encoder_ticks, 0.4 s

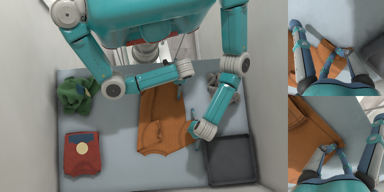R joints 54 -4 -74 86 49 -96 13, 268 96 814, -1 0 -100, 15 99 0, 2, tips 0 -6 123, 96 0 109, 0 9 124, -92 0 112. L joints 51 14 -42 64 43 -94 -56, 520 119 814, 0 1 -100, 15 99 1, 1, tips 0 5 124, 92 0 112, 0 -9 124, -94 0 110. Torso joints 488. Base. Camera 456 -111 1932, -13 3 -99, 22 98 0
2659,2001,1205,3030,2611,958,2194,2,0,-6,123,96,0,109,0,9,124,-92,0,112,2633,2206,1574,2775,2535,977,1410,1,0,5,124,92,0,112,0,-9,124,-94,0,110,488,0,0,2048

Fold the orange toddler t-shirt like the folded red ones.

2656,2003,1202,3028,2611,959,2192,0,0,14,109,92,0,112,0,-21,101,-94,0,110,2633,2202,1573,2769,2535,981,1409,0,0,-16,109,94,0,111,0,20,102,-93,0,110,487,0,0,2048
